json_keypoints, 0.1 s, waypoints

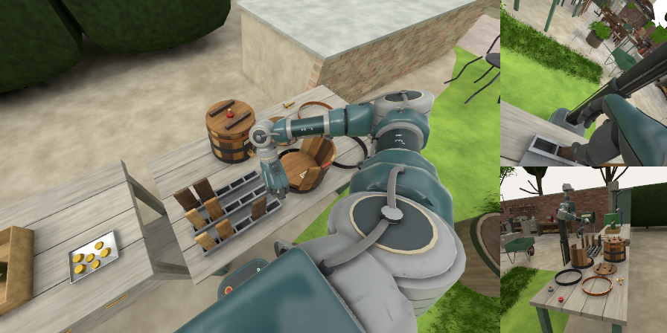R 300 -269 242, 0 -1 -100, -99 13 0, 31, tips 15 24 125, 24 70 126, 7 70 126, -10 40 64, -22 39 58. Base. Head -31 58. Camera 111 -42 836, 45 -27 -85, -52 -85 0
{"arm": {"points": [299.9, -267.9, 362.3, 325.0, -272.5, 242.3, 274.4, -266.0, 242.3], "thumb": [14.8, 23.8, 124.7], "index": [23.8, 70.2, 126.0], "middle": [6.6, 69.6, 125.5], "ring": [-9.8, 40.1, 64.4], "little": [-21.8, 39.2, 58.0]}, "base": [0.0, 0.0, 0.000], "head": [-0.548, 1.008]}

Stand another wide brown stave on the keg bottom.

{"arm": {"points": [303.7, -198.6, 339.4, 329.2, -200.2, 219.4, 278.1, -199.0, 219.4], "thumb": [14.7, 23.4, 124.6], "index": [23.7, 70.7, 125.9], "middle": [6.7, 69.6, 125.6], "ring": [-9.8, 40.1, 65.7], "little": [-21.3, 39.2, 59.1]}, "base": [0.0, -0.1, 0.000], "head": [-0.545, 1.009]}
